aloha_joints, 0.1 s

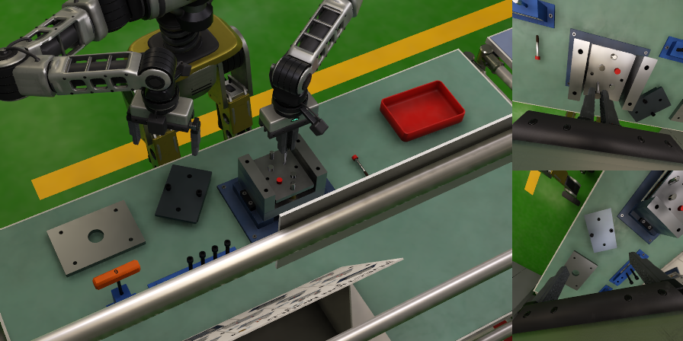R joints 114 63 -95 114 -73 101 -82, 378 -270 1141, 0 0 -100, 72 69 0, 110. L joints 109 1 -106 70 -67 82 -122, 474 -41 1079, 0 0 -100, -10 -99 0, 11. Torso joints 476. Base. Camera 1295 -699 2374, -49 35 -80, 56 83 2
[1.895, 0.020, -1.855, 1.220, -1.169, 1.437, -2.121, 0.10, 1.993, 1.104, -1.655, 1.987, -1.276, 1.763, -1.429, 1.00, 0.476, 0.000, 0.000, 0.000]

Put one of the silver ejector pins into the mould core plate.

[1.891, 0.020, -1.857, 1.221, -1.172, 1.432, -2.120, 0.00, 1.993, 1.105, -1.655, 1.987, -1.276, 1.763, -1.429, 1.00, 0.475, 0.000, 0.000, 0.000]
